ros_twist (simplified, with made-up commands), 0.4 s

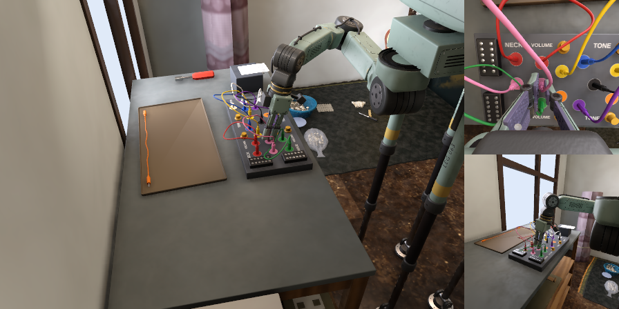R 548 -119 59, 22 2 -98, 0 -100 -2, 10. Base. Camera 782 781 728, -10 -77 -63, -98 17 -5

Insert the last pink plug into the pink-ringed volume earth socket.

twist: {linear: {x: 0.000, y: 0.000, z: -0.014}, angular: {x: 0.00, y: 0.00, z: 0.00}}
gripper: {position: 0.005}
cmd_vel: {linear: {x: 0.000, y: 0.000}, angular: {z: 0.000}}
